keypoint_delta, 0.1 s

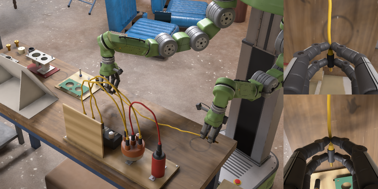R -139 1122 1538, 3 99 -13, -67 -7 -74, 0, tips 18 -8 148, 18 8 148, -18 13 145, -18 -11 145. L 295 1116 1202, -13 99 0, 56 7 83, 0, tips 18 7 147, 18 -10 148, -18 -12 145, -18 12 145. Base. Camera 1192, 1 60 80, 100 -1 0

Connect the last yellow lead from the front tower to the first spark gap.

R495465507498486435501482447t500541467i500447449m500451459r500548459 L509460490439487490448484496t500460468i500553450m500548459r500451459 B500500500
